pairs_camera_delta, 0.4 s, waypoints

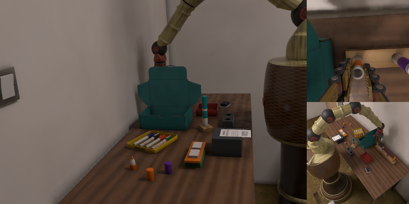R 49 -14 1733, 6 96 26, 29 -27 92, 22. Base. Camera 531, -7 -96 -26

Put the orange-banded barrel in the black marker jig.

position x=-1 y=-19 z=-5 grip=-4 | base forward=+0 left=+0 turn_left=+0.0
